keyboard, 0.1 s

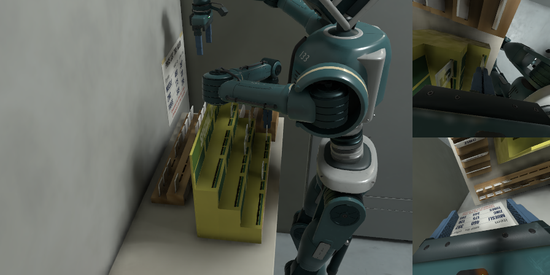R -39 575 1461, 1 100 0, -27 0 -96, 110. L 172 800 1254, -2 99 -10, 98 1 -18, 2. Base. Camera 922, -3 56 83, 100 6 0

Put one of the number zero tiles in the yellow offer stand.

L> f2 w1 x2
